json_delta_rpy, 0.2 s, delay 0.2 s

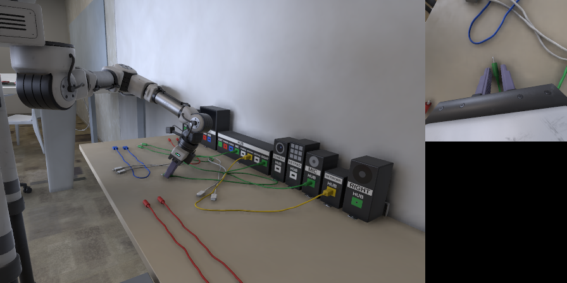R 588 49 16, -35 36 -86, 72 69 0, 22. Base. Camera 211 -796 380, 53 81 -25, 84 -54 4

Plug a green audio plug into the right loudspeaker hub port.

{"arm": {"position": {"x": 0.0, "y": 0.1, "z": -0.4}, "grip": 0.00}}
